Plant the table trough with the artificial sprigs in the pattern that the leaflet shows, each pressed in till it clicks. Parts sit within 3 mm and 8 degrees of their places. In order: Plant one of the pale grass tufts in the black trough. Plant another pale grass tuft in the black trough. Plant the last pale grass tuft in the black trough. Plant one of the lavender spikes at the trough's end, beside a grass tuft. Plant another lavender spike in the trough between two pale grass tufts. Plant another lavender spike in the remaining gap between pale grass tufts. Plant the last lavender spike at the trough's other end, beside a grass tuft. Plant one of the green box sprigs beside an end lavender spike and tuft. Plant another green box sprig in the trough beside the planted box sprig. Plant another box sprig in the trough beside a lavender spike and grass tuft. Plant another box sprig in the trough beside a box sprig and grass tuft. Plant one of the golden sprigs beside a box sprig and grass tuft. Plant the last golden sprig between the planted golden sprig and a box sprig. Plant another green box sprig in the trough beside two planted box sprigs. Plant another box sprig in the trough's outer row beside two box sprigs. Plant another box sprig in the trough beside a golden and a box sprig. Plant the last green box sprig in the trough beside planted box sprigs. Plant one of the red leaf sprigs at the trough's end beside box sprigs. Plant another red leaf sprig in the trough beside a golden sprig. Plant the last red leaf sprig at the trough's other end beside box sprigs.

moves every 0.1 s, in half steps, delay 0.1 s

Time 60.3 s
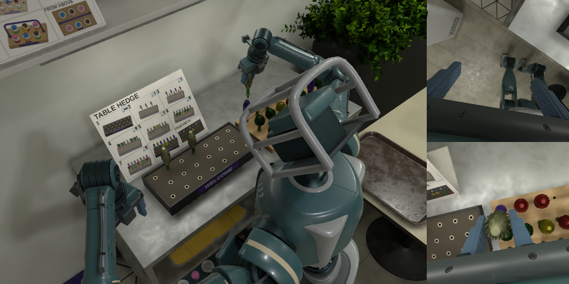C545 R520697528479594527578499563034e596678499 L438680355499600499554501584110e451655288

R428548438498498502500
R426550436
R428550438500498500500
R428550438500498500500e440516508
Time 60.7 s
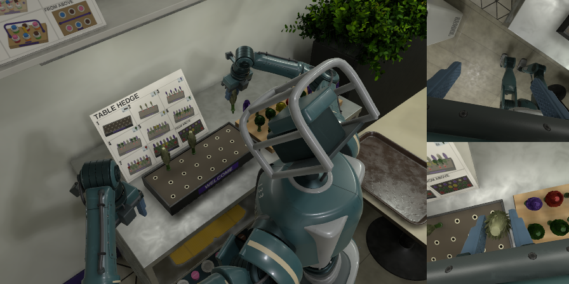C545 R504707515478594527578500563034e584682502 L438680355499600499554501584110e451655288

R438548446
R450542458
R470540472
R488536488 L500500500
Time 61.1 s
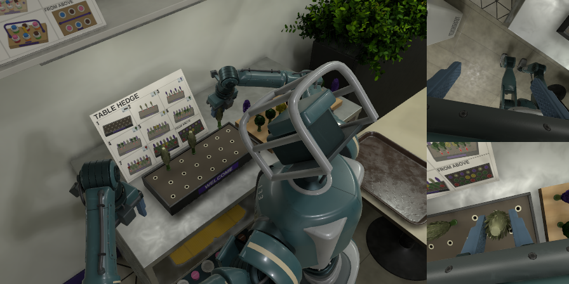C545 R491718504479594527577500564034e574685502 L438680355500600499554501584110e451655288

R496522498
hold
R500500500
hold
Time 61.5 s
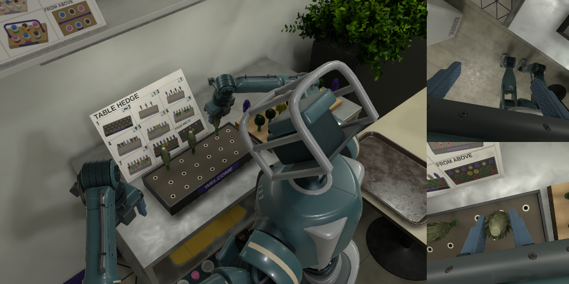C545 R491721503478594526577500564034e574687502 L438680355500600499554501584110e451655288

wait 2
R500504500
R500510498
R500518500
R498522504
